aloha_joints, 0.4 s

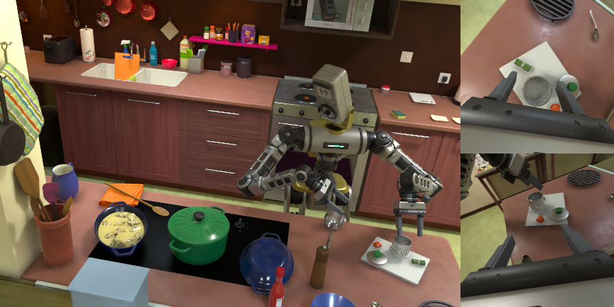R joints 41 38 -37 127 -112 62 -1, 424 -19 152, 38 80 -47, 91 -43 0, 90. L joints 58 42 -44 108 -135 95 53, 543 222 118, 57 2 -82, 12 -99 6, 76. Torso joints 430. Base. Camera 1884 -538 1131, -89 3 -46, 0 100 6
[1.010, 0.737, -0.772, 1.893, -2.352, 1.654, 0.917, 0.69, 0.713, 0.659, -0.643, 2.209, -1.963, 1.078, -0.023, 0.82, 0.430, 0.000, 0.000, 0.000]

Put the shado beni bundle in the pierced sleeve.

[1.150, 0.655, -0.906, 1.704, -2.352, 1.780, 1.270, 0.56, 0.711, 0.659, -0.644, 2.208, -1.963, 1.077, -0.025, 0.82, 0.431, 0.000, 0.000, 0.000]
